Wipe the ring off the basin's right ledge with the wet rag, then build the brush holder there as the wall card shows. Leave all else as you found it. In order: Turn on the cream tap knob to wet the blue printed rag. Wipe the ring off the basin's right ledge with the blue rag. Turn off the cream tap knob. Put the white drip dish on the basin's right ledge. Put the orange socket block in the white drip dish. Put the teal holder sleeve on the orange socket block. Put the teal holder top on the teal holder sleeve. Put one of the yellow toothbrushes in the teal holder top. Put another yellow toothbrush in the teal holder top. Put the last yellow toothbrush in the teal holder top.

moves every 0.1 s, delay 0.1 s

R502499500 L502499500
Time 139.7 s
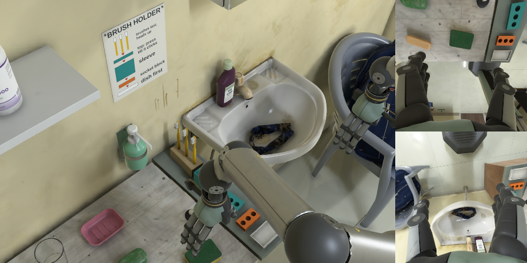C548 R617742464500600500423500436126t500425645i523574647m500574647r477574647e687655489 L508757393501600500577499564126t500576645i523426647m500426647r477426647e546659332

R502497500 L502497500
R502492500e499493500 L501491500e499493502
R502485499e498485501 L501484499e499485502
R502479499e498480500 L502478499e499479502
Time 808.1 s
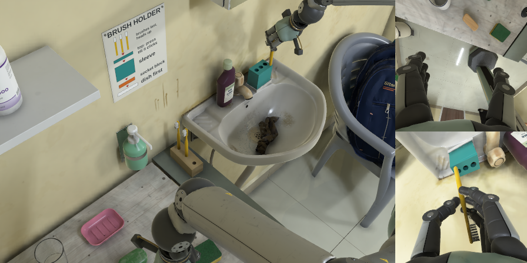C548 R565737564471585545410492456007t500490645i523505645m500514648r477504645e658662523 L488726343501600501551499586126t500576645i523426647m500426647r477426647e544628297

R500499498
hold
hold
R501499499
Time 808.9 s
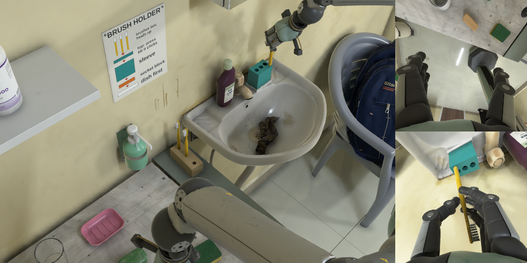C548 R565737563471585545410492456007t500490645i523505645m500514648r477504645e658662523 L488726343501600501551499586126t500576645i523426647m500426647r477426647e544628297

R496500513499500504500
R498500508499500503500
R500503503
R501506500
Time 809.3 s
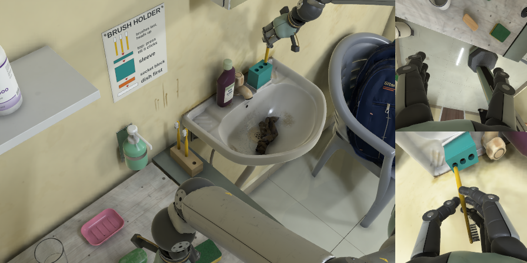C548 R562738568466583543411486456007t500490645i523505645m500514648r477504645e659664523 L488726343501600501551499586126t500576645i523426647m500426647r477426647e544628297

R501511499
R501516499
R501522499
R501526499
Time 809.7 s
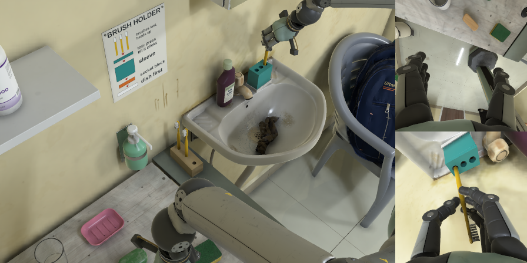C548 R562742569466583543411486456007t500490645i523505645m500514648r477504645e659666524 L488726343501600501551499586126t500576645i523426647m500426647r477426647e544628297

R501524500
R501520499
R501517499e496504500
R501515499500500501500
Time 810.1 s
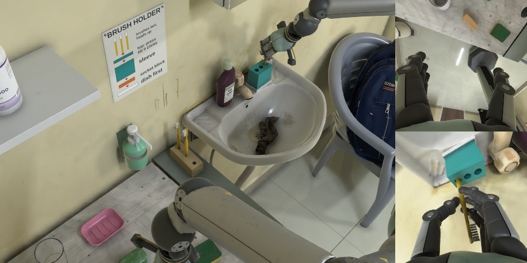C548 R562753569466583543411486456007t500490645i523505645m500514648r477504645e657670525 L488726343501600501551499586126t500576645i523426647m500426647r477426647e544628297

R501511500499500502500
R502510500498500502500
R502505500
hold
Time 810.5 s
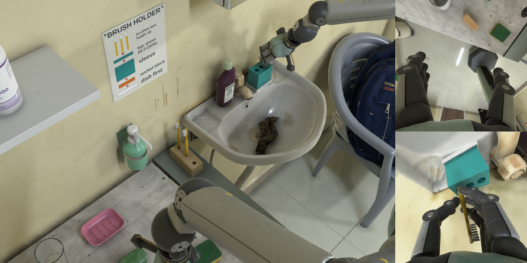C548 R562759569464583542411484457007t500490645i523505645m500514648r477504645e658672525 L488726343501600501551499586126t500576645i523426647m500426647r477426647e544628297

hold
hold
Rt500503499m500494498
Rt500501500m500499500
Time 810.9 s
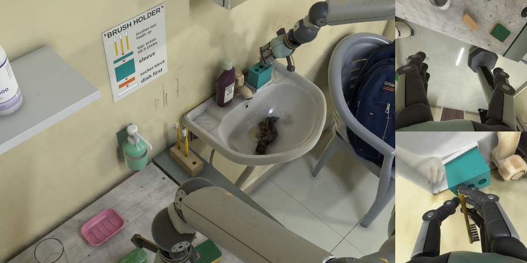C548 R562760569464583542411483457007t500490645i523505645m500514648r477504645e658672525 L488726343501600501551499586126t500576645i523426647m500426647r477426647e544628297

Rt500499500i500501500m500501500r500501500
hold
Rt500499500i500502500m500501500r500502500
Rt500498500i500502500r500502500
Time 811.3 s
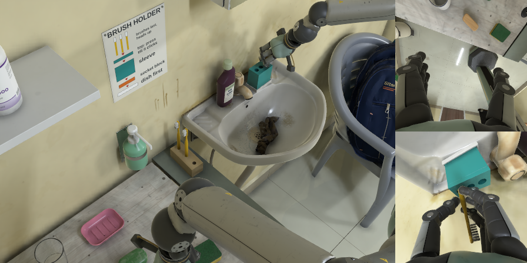C548 R562760569464583542411483457010t500489645i523505645m500516648r477505645e658672525 L488726343501600501551499586126t500576645i523426647m500426647r477426647e544628297

Rt500494499i500506500m500505499r500506500
Rt500493500i500508501r500509501
Rt500495500i500508501m500502499
Rt500497500i500506501m500499499r500506501
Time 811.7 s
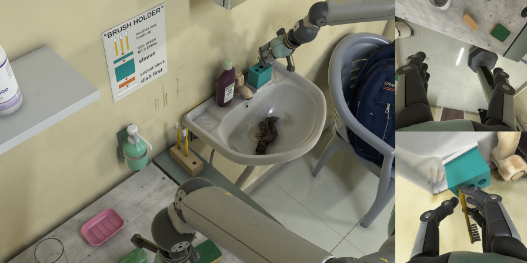C548 R562760569464583542411483457016t500485645i523510645m500519647r477509645e658672525 L488726343501600501551499586126t500576645i523426647m500426647r477426647e544628297

Rm500497500
Rm500496500
Rm500497500
hold
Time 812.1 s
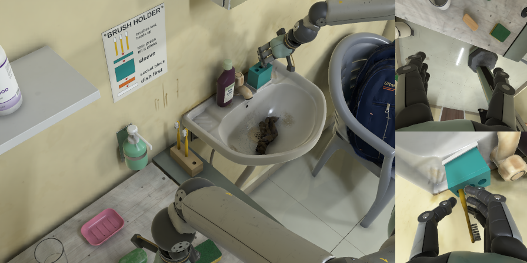C548 R562760569464583542411483457018t500482645i523515646m500518647r477515646e658672525 L488726343501600501551499586126t500576645i523426647m500426647r477426647e544628297

R502498495
R505496488
R509493478
R513490468
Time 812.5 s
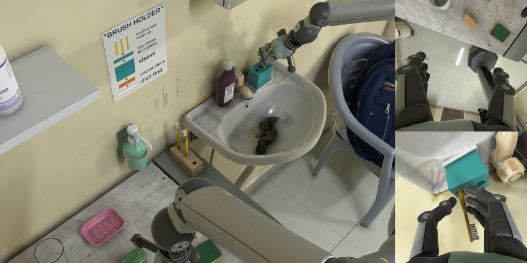C548 R563759567464583542411484457016t500482645i523516646m500516647r477515646e659672525 L488726343501600501551499586126t500576645i523426647m500426647r477426647e544628297

R507491461500500499500
R492497460e483492499
R478504460500499498500e465491498
R470508458e455494496
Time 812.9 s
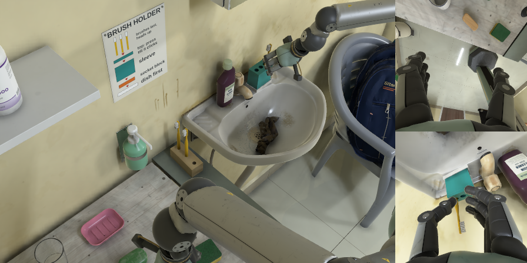C548 R565756551464583542411484457016t500482645i523516646m500516647r477515646e660670525 L489726343501600501551499586126t500576645i523426647m500426647r477426647e544628297

R467510457501500498500e450496493
R468509457e448498490
R468508456500499499500e448500487
R468508457500499499500e449503484
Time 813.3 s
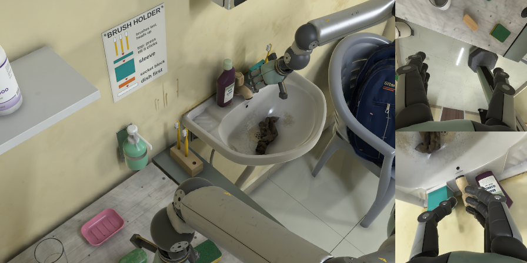C548 R551760533466584543411487456016t500482645i523516646m500516647r477515646e640668522 L488726343501600501551499586126t500576645i523426647m500426647r477426647e544628298

R468509458500499499500e448503480
R468510459500499499500
R467510458500499499500
R467510458500500499500
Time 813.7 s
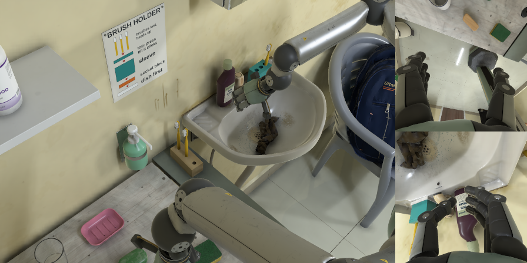C548 R536765515467584542412488455016t500482645i523516646m500516647r477515646e619669514 L488726343501600501551499586126t500576645i523426647m500426647r477426647e544628297

R467509458500500499500e453509466
R468509459501499499500e456508463
R467509458501499499500
R468510458
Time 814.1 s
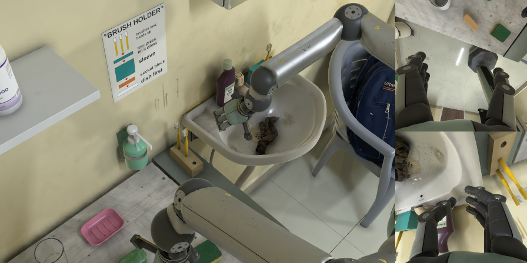C548 R521769497469585543412490454016t500482645i523516646m500516647r477515646e600673500 L488726343501600501551499586126t500576645i523426647m500426647r477426647e544628297

R468509461500500499500
R466509462500499499500
R467508468
R472507481e481511462
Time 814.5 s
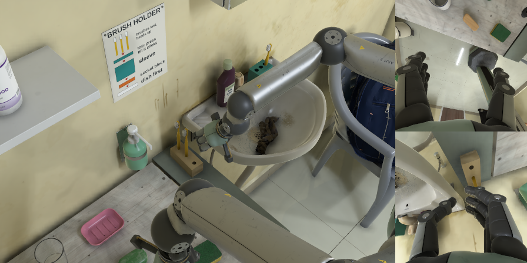C548 R506774479470585543412493454016t500482645i523516646m500516647r477515646e585680482 L488726343501600501551499586126t500576645i523426647m500426647r477426647e544628297

R480506494
R489505503
R497504506
R500502505
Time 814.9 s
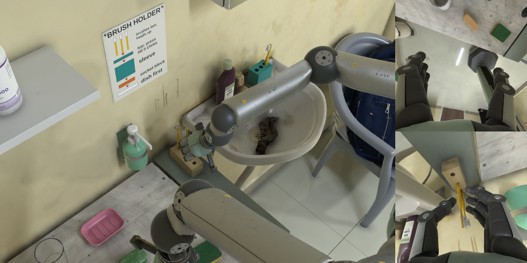C548 R496777475470585543412493453016t500482645i523516646m500516647r477515646e579684470 L488726343501600501551499586126t500576645i523426647m500426647r477426647e544628297

R501500502500500500500
hold
hold
hold
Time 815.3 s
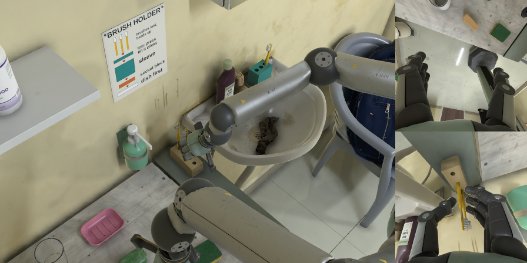C548 R495778476470585543412493453016t500482645i523516646m500516647r477515646e579684470 L488726343501600501551499586126t500576645i523426647m500426647r477426647e544628297

hold
hold
hold
R503499502
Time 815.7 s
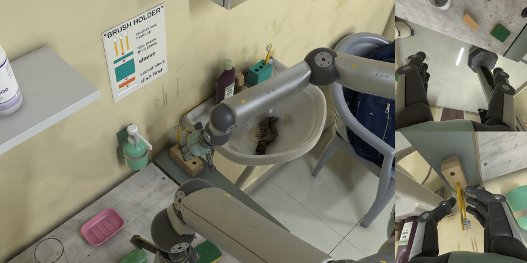C548 R495778476470585543412493453016t500482645i523516646m500516647r477515646e579684470 L488726343501600501551499586126t500576645i523426647m500426647r477426647e544628297

hold
hold
hold
R501501506t500498500i500503501m500502500r500503501
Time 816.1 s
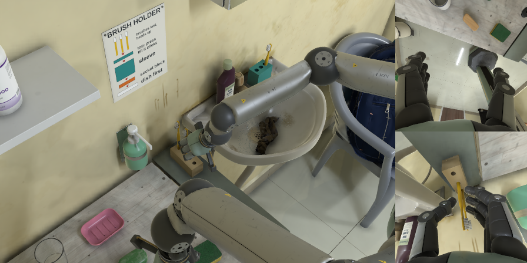C548 R496778476470585543412493453016t500482645i523516646m500516647r477515646e579684471 L488726343501600501551499586126t500576645i523426647m500426647r477426647e544628297

R499505512
R496508518t500498500i500503500r500503500
R493509522i500501500
R494507519
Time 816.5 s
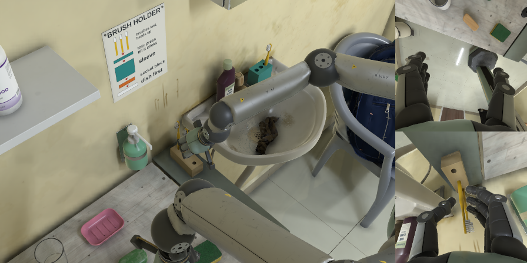C548 R494780481470585543412493453019t500481645i523518647m500518647r477518647e579686471 L488726343501600501551499586126t500576645i523426647m500426647r477426647e544628297

R496505513
R499502506
hold
hold
